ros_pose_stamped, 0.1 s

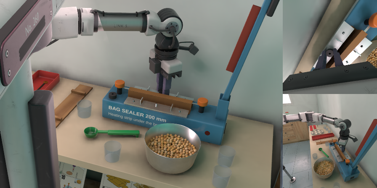R 741 -372 94, 6 -3 -100, -86 -52 -4, 23. Base. Camera -300 -310 710, 85 0 -52, 4 -100 7
pose: {position: {x: 0.7411, y: -0.3723, z: 0.0937}, orientation: {x: -0.870, y: 0.491, z: -0.032, w: 0.003}}
gripper: {position: 0.0226}
base: {forward: 0.0000, left: 0.0000, turn_left: 0.000}

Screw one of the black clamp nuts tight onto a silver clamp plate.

pose: {position: {x: 0.7409, y: -0.3724, z: 0.0937}, orientation: {x: -0.731, y: 0.681, z: -0.034, w: 0.017}}
gripper: {position: 0.0112}
base: {forward: 0.0000, left: 0.0001, turn_left: 0.000}
